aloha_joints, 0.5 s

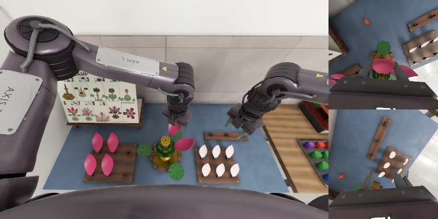R joints 124 67 -135 123 -72 4 21, 384 -301 229, 0 0 -100, -86 -51 0, 52. L joints 103 3 -111 97 -68 8 151, 415 -53 221, 4 -2 -100, -53 -85 -1, 58. Torso joints 831. Base. Head 0 54. Camera 129 -3 740, 58 0 -81, 0 -100 0
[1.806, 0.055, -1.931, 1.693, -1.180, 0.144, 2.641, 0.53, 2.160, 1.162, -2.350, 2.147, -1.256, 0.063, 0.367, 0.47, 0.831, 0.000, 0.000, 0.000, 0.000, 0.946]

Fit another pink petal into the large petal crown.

[1.757, 0.047, -1.963, 1.670, -1.153, 0.112, 2.617, 0.44, 2.159, 1.161, -2.350, 2.147, -1.255, 0.063, 0.367, 0.47, 0.831, 0.000, 0.000, 0.000, 0.002, 0.946]
